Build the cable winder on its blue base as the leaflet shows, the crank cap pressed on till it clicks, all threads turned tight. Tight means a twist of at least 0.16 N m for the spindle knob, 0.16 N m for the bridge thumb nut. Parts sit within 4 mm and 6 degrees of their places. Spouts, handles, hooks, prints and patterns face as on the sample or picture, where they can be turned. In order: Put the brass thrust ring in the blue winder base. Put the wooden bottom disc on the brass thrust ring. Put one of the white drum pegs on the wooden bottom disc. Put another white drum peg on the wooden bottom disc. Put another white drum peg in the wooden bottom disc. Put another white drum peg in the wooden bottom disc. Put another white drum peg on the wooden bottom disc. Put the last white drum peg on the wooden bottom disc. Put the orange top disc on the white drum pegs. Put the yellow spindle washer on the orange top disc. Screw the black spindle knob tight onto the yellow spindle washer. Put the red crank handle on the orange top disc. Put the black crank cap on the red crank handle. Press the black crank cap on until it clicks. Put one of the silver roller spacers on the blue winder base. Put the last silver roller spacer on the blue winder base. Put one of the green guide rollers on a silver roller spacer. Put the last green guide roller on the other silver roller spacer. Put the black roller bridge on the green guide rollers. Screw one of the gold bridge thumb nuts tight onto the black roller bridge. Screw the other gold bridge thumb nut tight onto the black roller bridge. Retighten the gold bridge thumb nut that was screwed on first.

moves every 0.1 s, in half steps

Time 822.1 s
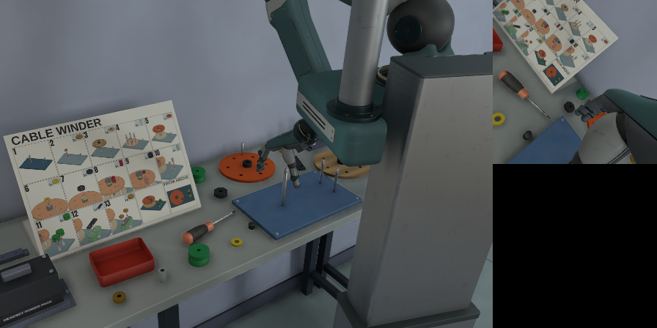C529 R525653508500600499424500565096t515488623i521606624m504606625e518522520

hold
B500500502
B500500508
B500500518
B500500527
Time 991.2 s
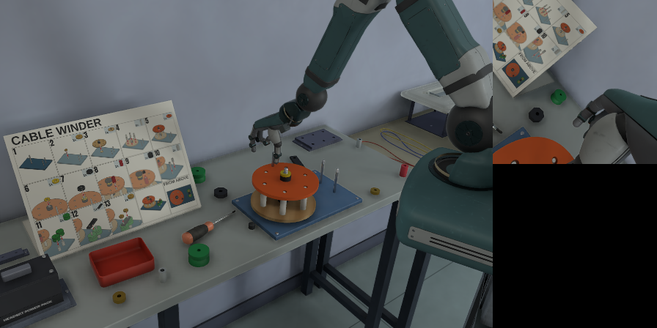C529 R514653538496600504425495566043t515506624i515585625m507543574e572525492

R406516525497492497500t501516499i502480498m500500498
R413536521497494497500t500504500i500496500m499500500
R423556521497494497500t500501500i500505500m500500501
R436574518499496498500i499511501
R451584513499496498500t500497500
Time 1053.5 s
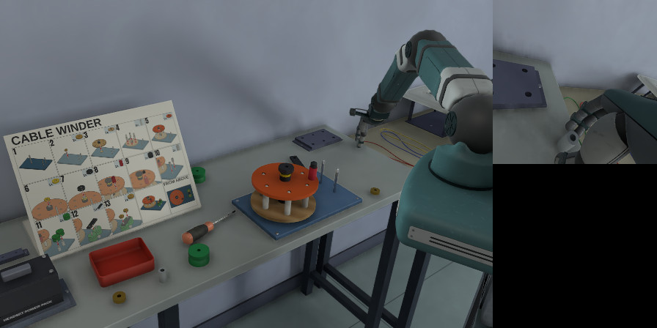C529 R609690634486599503519500598032t515523625i524570625m507570626e614578539

hold
R500500500
hold
Rt500506500i500495500m500494500
hold
Rt500506500i500494500m500494500
Rt500505500i500494500m500494500
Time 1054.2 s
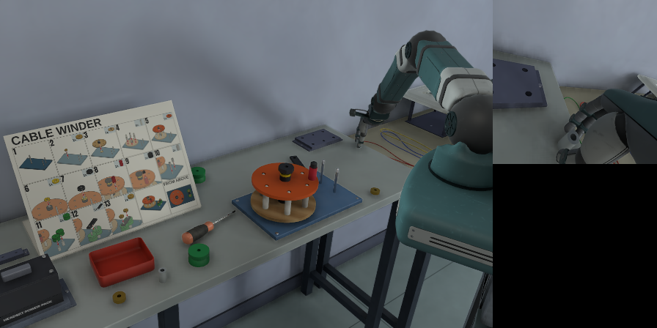C529 R609690634486599503519500598021t515528625i524565626m507564626e614579539

Rt500504500i500494500m500494500
Rt500504500i500494500m500494499
Rt500505500i500494500m500493499
Rt500502499i499499499m500498499
Rt500509497i499497498m500497498
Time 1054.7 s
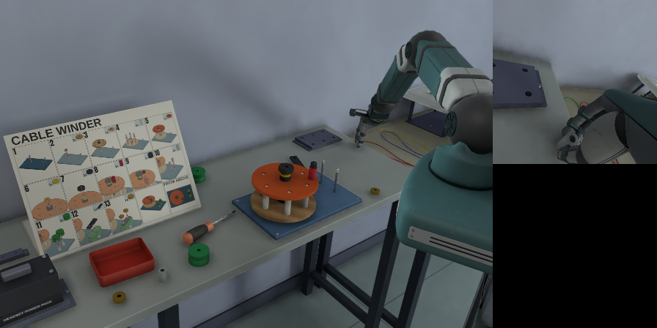C529 R609690634486599503519500598011t515531625i524558626m507557626e614579539

Rt501516494i498494497m499494496
Rt502519493i498491497m499492496
Rt502517494m499491496
hold
Rt501516495
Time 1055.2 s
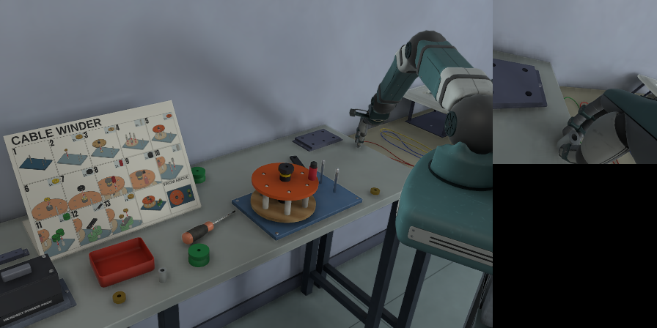C529 R609690634486599503519500598009t516534624i524559625m506558625e614579539

hold
R500496500
R499482498
R496462495
R491442487500498500500
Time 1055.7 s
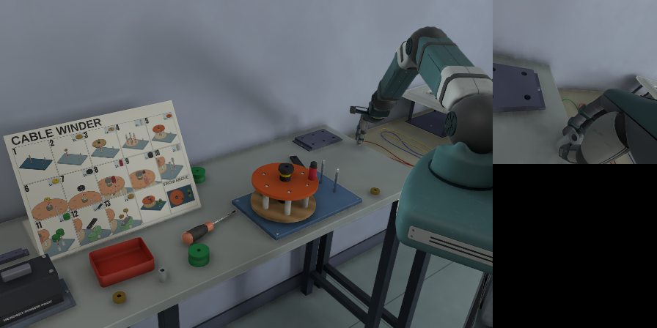C529 R609686634486599503519500598009t515534624i524559625m506557625e614575538

R484428475500496500500
R472422455500494500500
R461424439500492500500
R452434425500490500500
R446448418499490498500
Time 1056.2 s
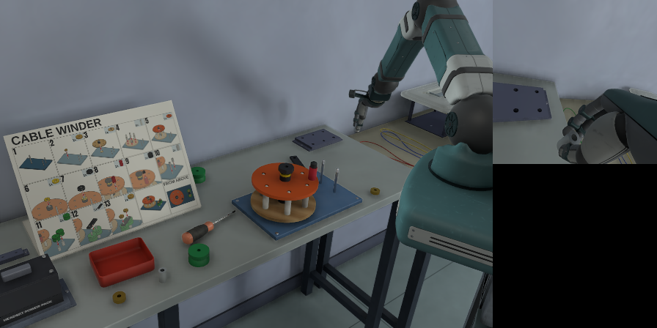C529 R601667621487599503514499599009t515534624i524559625m506557625e610551531

R440462412499488498500
R439474407499486498500
R438484406500486500500
R435492405500484500500
R435498405499484498500
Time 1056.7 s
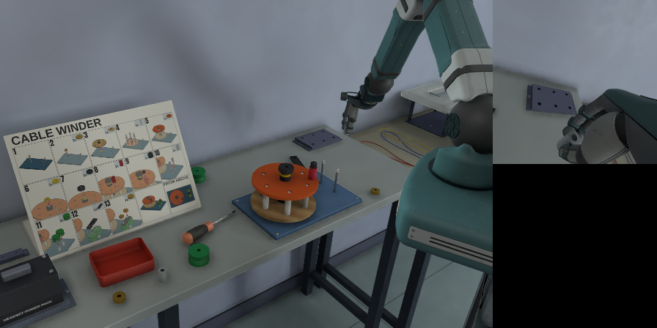C529 R586660597487599502501498600009t515534624i524559625m506557625e603535519

R435502405499482498500
R434504404500482500500
R436504407500482500500
R444506416500482500500
R452510431500484500500
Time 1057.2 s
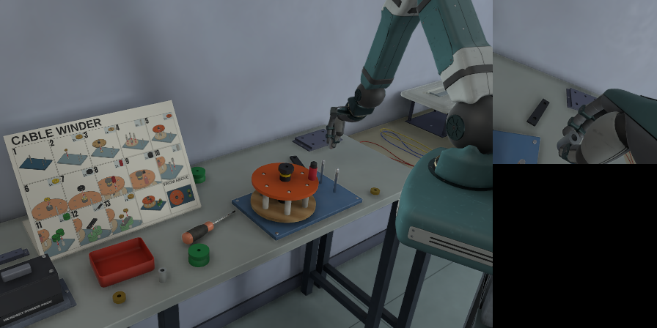C529 R570661572488599501485497599009t515534624i524559625m506557625e595529512

R463512447500488500500
R473512462498492501500
R483510480
R492506491500498500500
R496502498500498500500
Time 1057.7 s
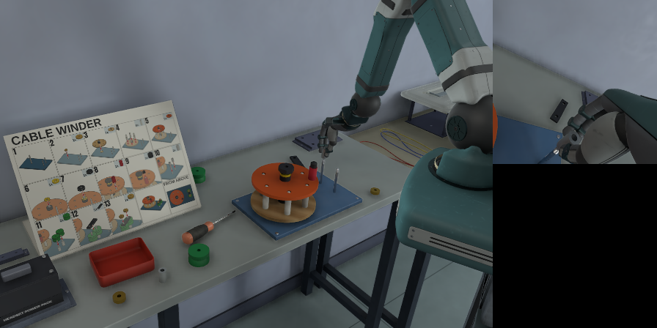C529 R565664564487599500478497598009t515534624i524559625m506557625e591529510

hold
R499500498
hold
R500500500t500516494i498490496
R500504500
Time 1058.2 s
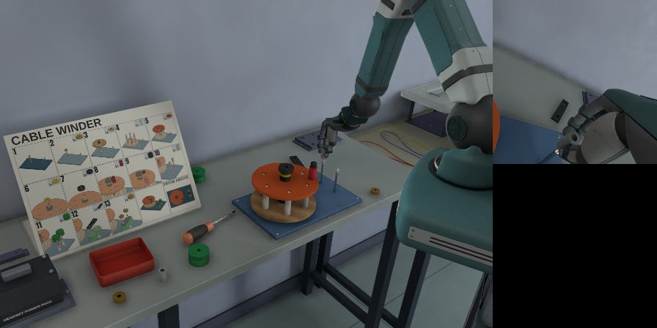C529 R564664564488599500478497598009t515534624i524558625m506558625e591529510

R500506500500498497500
R500506500
R500506500502498499500
R500508500502498499500
R500510500500496497500
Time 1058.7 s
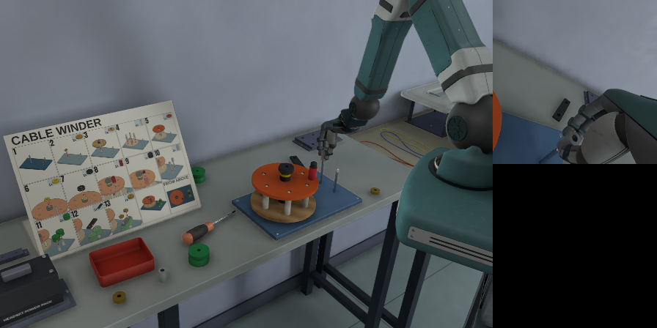C529 R564666564489599500476497597009t514534624i524558625m506558625e591531512

R498510501
R500510500502498499500
R499508498502498499500
R499508498500498497500
R500508500500498497500
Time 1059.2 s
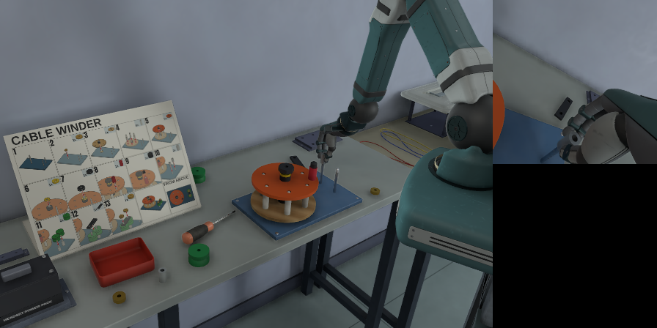C529 R564669564491600500473497596009t514534624i524558625m506558625e590533513

R500510500502498499500
R499510498502496499500
R499508498
R500508500
R500500500500500500500t503516494i498492497
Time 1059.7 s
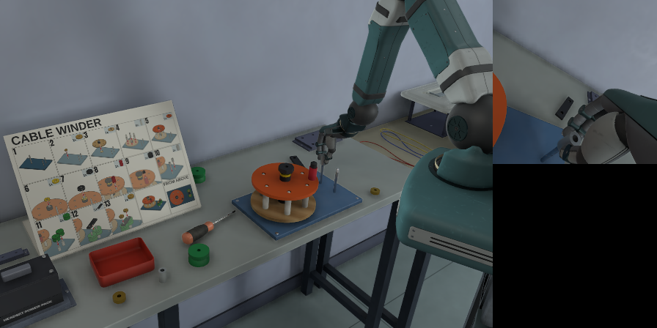C529 R564670564492600501471496596009t514534624i524557625m506557625e589534514

hold
hold
hold
hold
hold
